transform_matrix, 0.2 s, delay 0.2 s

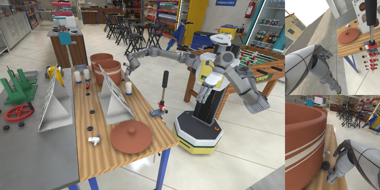R 598 -654 840, 30 -27 -91, -68 -74 0, 27, tips 15 20 122, 17 81 124, 7 47 80, -11 44 71. L 657 150 1027, 0 0 -100, -100 0 0, 104, tips 9 10 133, 25 -112 135, 7 -113 135, -11 -113 131. Base. Camera 1432 375 1481, -61 -57 -54, -70 71 4
right matrix: 0.674 -0.676 0.299 0.598 -0.618 -0.737 -0.274 -0.654 0.406 -0.001 -0.914 0.840; gripper: 0.027; thumb: 0.015 0.020 0.122; index: 0.017 0.081 0.124; middle: 0.007 0.047 0.080; ring: -0.011 0.044 0.071
left matrix: 0.000 -1.000 -0.002 0.657 -1.000 0.000 0.002 0.150 -0.002 0.002 -1.000 1.027; gripper: 0.104; thumb: 0.009 0.010 0.133; index: 0.025 -0.112 0.135; middle: 0.007 -0.113 0.135; ring: -0.011 -0.113 0.131
base: 0.000 0.000 0.000

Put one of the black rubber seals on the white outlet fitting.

right matrix: 0.657 -0.688 0.307 0.612 -0.625 -0.725 -0.289 -0.664 0.422 -0.002 -0.907 0.815; thumb: 0.015 0.020 0.123; ring: -0.011 0.044 0.072
left matrix: 0.000 -1.000 -0.002 0.657 -1.000 0.000 0.000 0.150 0.000 0.002 -1.000 1.027
